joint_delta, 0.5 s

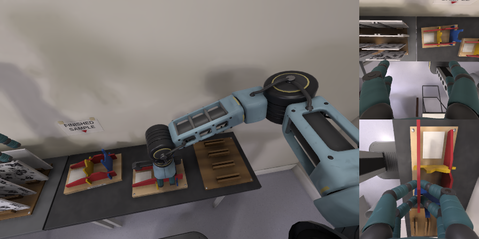R joints 91 17 -109 112 -97 72 -84, 342 0 99, 1 0 -100, 100 1 1, 0, tips 19 -8 130, 19 7 130, -19 7 130, -19 -8 130. L joints 149 88 -129 110 -81 108 -67, 381 424 316, 0 0 -100, 0 -100 0, 112, tips 19 66 131, 19 -66 131, -19 -66 131, -19 66 131. Torso joints 720. Base. Head -10 48. Camera 131 -11 630, 66 -12 -74, -17 -99 0

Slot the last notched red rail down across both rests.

R482494483488478485501500t500526484i500462470m500462470r500537472 L500499500499500499500500 B500500500
